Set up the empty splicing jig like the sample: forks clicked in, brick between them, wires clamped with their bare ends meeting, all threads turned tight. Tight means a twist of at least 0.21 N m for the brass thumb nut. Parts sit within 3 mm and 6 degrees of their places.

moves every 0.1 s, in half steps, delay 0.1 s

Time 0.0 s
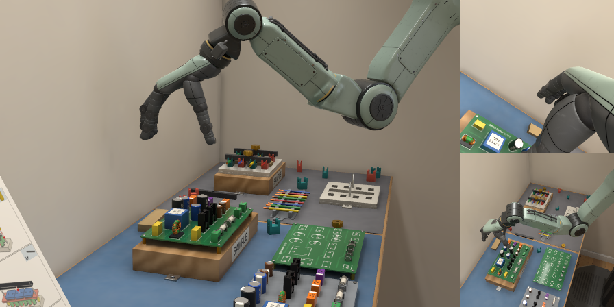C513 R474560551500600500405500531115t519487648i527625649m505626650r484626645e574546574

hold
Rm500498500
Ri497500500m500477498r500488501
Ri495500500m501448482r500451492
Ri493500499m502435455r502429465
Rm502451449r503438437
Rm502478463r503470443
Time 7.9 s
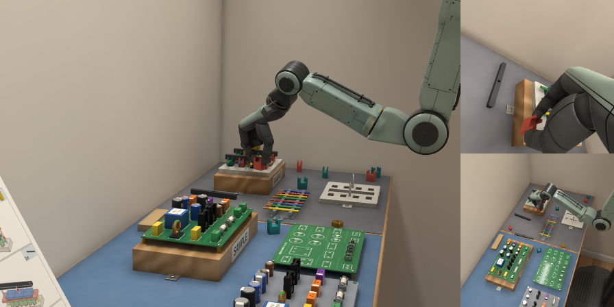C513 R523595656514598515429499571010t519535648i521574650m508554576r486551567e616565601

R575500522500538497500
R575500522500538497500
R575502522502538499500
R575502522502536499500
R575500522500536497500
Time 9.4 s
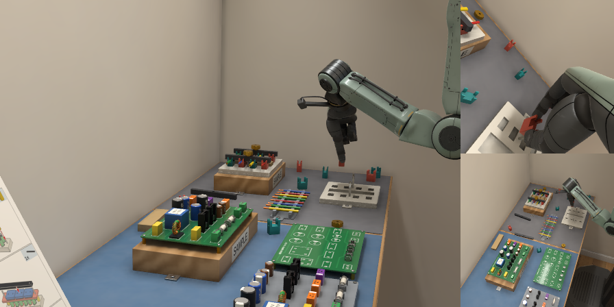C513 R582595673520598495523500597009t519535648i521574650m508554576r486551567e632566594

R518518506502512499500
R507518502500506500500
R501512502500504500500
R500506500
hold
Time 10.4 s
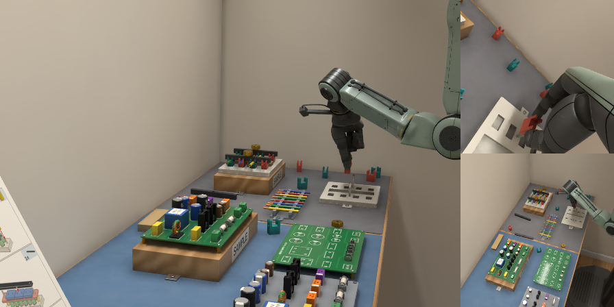C513 R585602674520598495531499595009t520535648i521574650m508554576r486551567e633566593

R499540496503500500500
R499536498
R500528500
R504518502
R505510503
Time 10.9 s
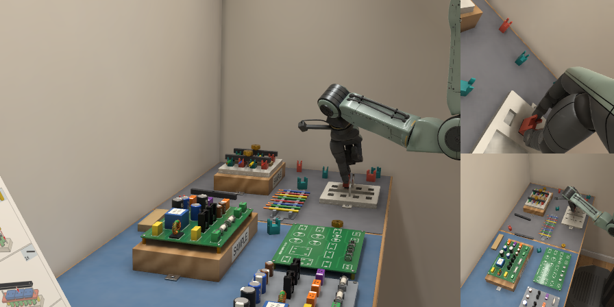C513 R585611674520598496531498595009t521536648i521574650m508554576r486551567e635565592

R503508500
R499506498
hold
hold
hold
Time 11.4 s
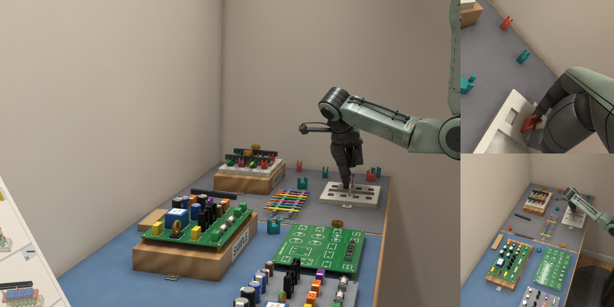C513 R585612674520598496531498595009t520536648i521574650m508554576r486551567e635565592

hold
R500504500t504532488i506470487r500500501
R500510500t504535486i506466485
R500516500t504536485i507465484
R500522500
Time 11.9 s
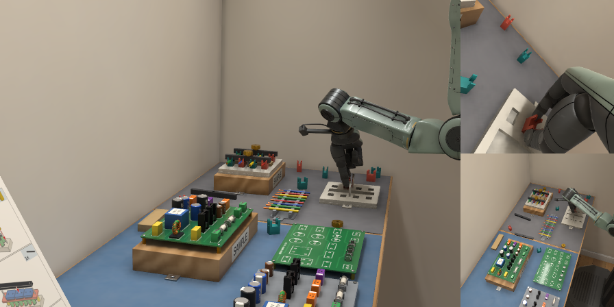C513 R585613674520598496531498595009t520536648i521574650m508554576r486551568e635565592

R500528500t505536486
R500532500t505535486r500500499
R500534500
R501532502
R503522500
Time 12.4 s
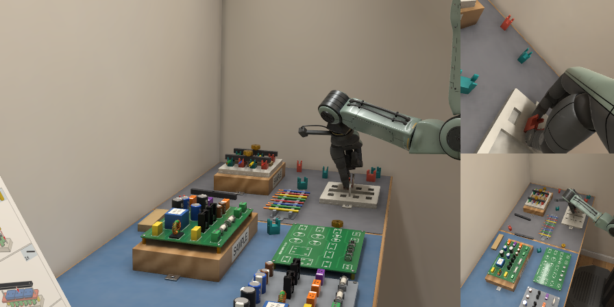C513 R585614674519598497532497595009t518536647i521574650m508554576r486551567e635565592

R503512500
R503506500
R502502499
R500500500
R500502500
hold
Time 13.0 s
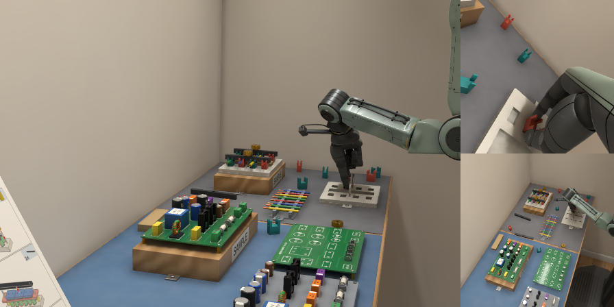C513 R585613674520598496531498595009t519536648i521574650m508554576r486551567e635566592

hold
R500500500t502519495i503481494
Rt500499500i500499500
R500498500i500501500
R500496500
R500484500t500500499i500500499
R499468498i500500499
R490458495500494500500t500496500i499504500m500500501r500500501
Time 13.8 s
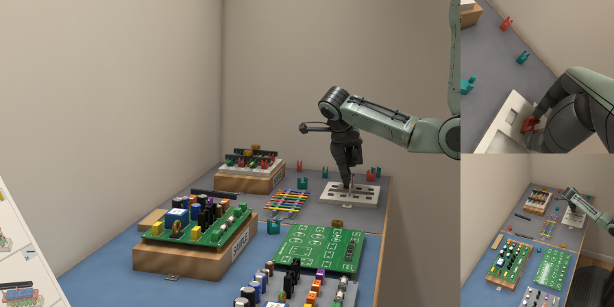C513 R585610674520598496531498595012t519534648i521576650m508554576r486551567e635565592

R482456492500490500500t500494501i499507500m500500502r500498506
R470468486500490503500t500495501m500499508r500497509
R459484483500490503500m500499506r500498509
R449494478500488503500m500499505r500499507
R440498473500486503500t501500500m500500503
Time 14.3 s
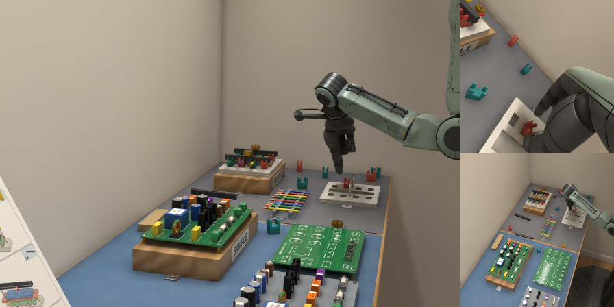C513 R577602670518598498523498597020t519529648i520583650m508553582r486548576e633566593

R423500466498484504500
R409500459500480506500m500500503r500500501
R401500456500478506500m500500503
R400502457498476507500
R400500457498476507500m500500503
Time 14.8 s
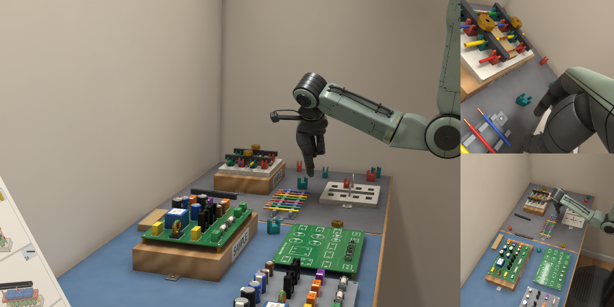C513 R551602659514599502502498600020t520529648i520583650m508552586r486548579e625565598

R400500454498478507500
R401500456498478507500m500500503
R400500457497476505500
R400500457497476505500
R400500457498478507500
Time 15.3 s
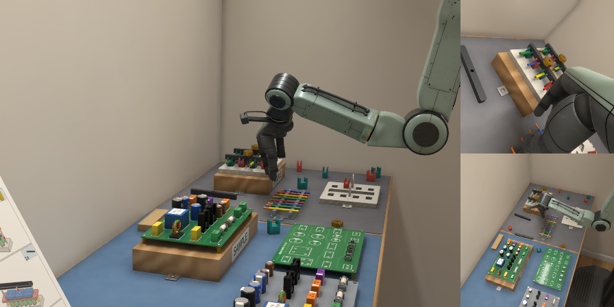C513 R523602646510599503480499598020t520529648i520583650m508552590r486548579e610564600

R400500457498478507500
R400500457495476507500
R400500457495476507500
R400498457498478507500
R401498459498478507500
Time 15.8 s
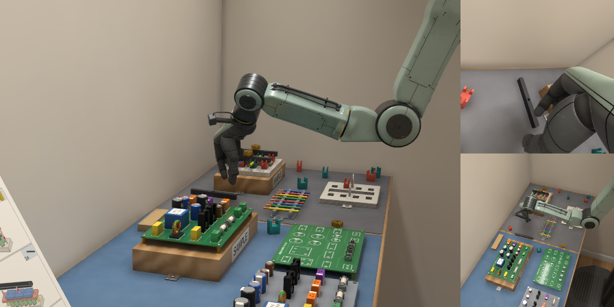C513 R497602635505600502462500592020t520529648i520583650m508552590r486548579e597560599

R405500460497478505500
R423500469497482505500
R442500476497486505500
R459506483498490504500
R470514489498492504500
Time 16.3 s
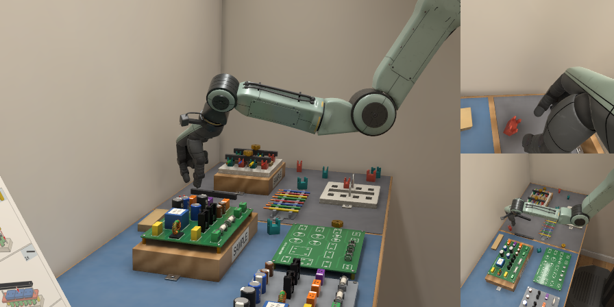C513 R476602626501600501447500585020t520529648i520583650m508552590r486548579e582553598

R485522495497494503500
R494524500498496501500
R498514501
hold
hold
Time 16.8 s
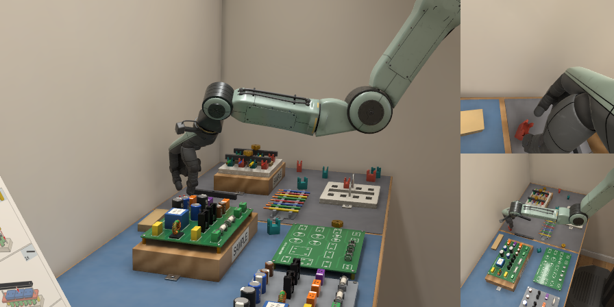C513 R473607625500600500444500583020t520529648i520583650m508552590r486548579e579552598

R500500500
R500504500
R500516500
R500528500
R500534500
R500530500
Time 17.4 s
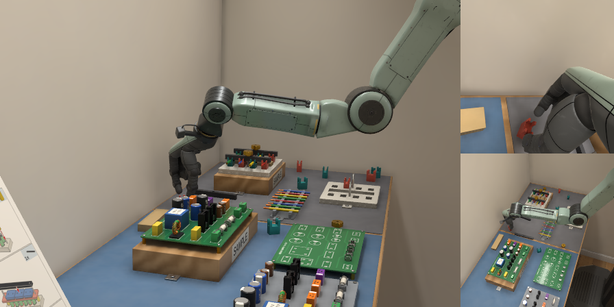C513 R473611625500600500444500583020t520529648i520583650m508552590r486548579e579552598

R500518500
hold
hold
hold
hold
Rt500504500i500496500
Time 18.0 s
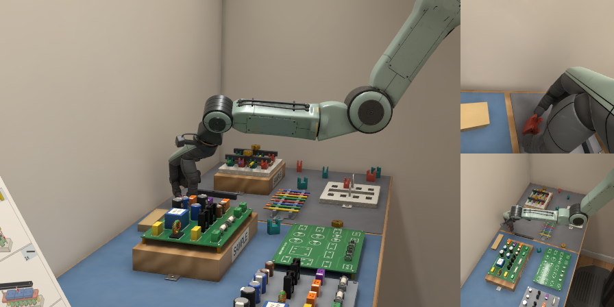C513 R473615625500600500444500583020t520529648i520583650m508552590r486548579e579552598

hold
hold
Rt500503500i501496500
Rt500503500
Ri501496500
Rt500503500i500496500
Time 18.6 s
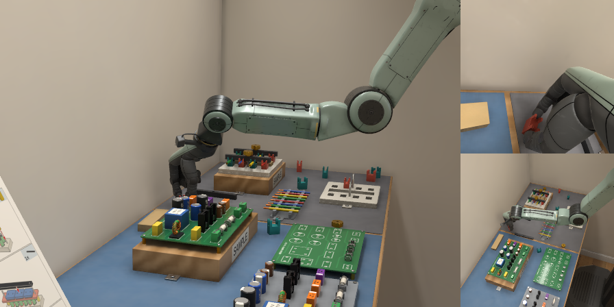C513 R473615625500600500444500583012t520534648i521577650m508552590r486548579e579552598

Ri500497499m499500499
Rt500511497i501489497m500500497r500501497
Rt502520494i503481494m500499496r500500496
Rt502522493i503480493m500500496
R500498500t502522493i503479493m500500496r500500497
R500486500500502500500m500500496r500500497
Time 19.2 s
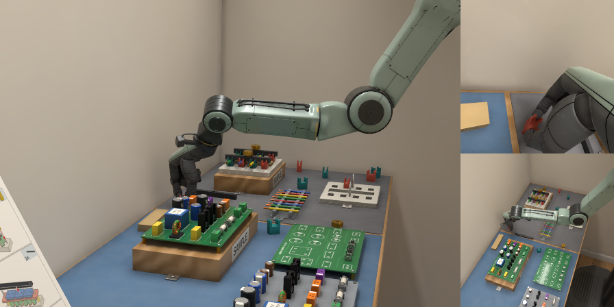C513 R473615625500600500444500583008t520536648i521575650m508552586r486548576e579552598

R503470500500506500500m500500496r500500497
R508448503500512500500m500500496r500501497
R516432510500516500500m500500496r500501497
R530430516500518500500
R545440525500520500500m500500497r500501497
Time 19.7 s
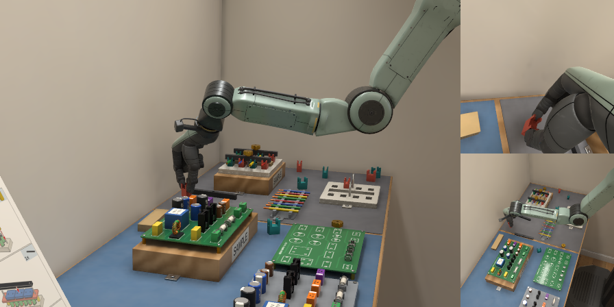C513 R475604626500600500451500587008t519536648i521575650m508552580r486549571e579552598

R560458533500522497500
R565474536500520497500m500501498r500501498
R553486528502514499500
R540496521500512497500m500502498r500501499
R545502525500514497500
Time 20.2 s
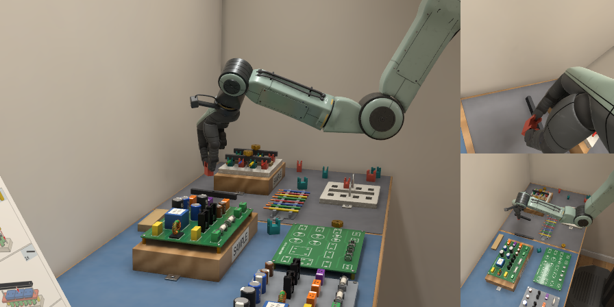C513 R489593633499600500466500594008t519536648i521575650m508553577r486551568e587556599

R555502529500514500500
R556500531500514500500
R553500528500514497500
R540502521500512497500
R527506516500510500500
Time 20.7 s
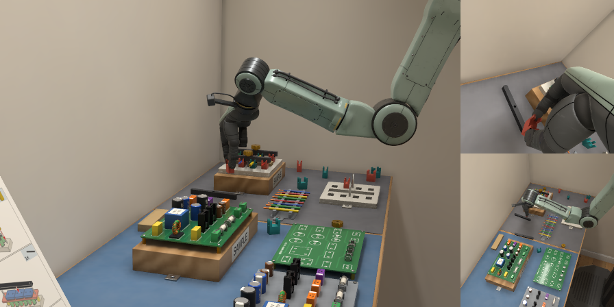C513 R504593641500600500480500598009t519536648i521575650m508555575r486551568e596560601

R519516510500508500500
R514522507502506499500
R508514503502504499500
R504504502
hold
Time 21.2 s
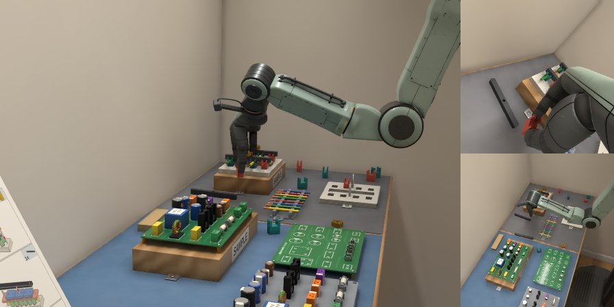C513 R508597644500600500486500599009t519536648i521575650m508555575r486551568e599561601

hold
B499500500
B493500500
R500500500 B481500500
B467500500
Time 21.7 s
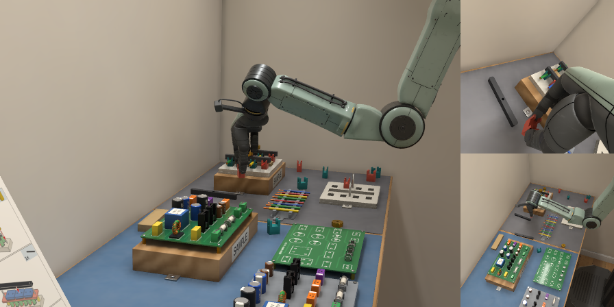C513 R510597643501600500486500599009t519536648i521575650m508555575r486551568e600561600

B457500500
B451500499
B450500499
B453500500
Rt504521494 B461500500
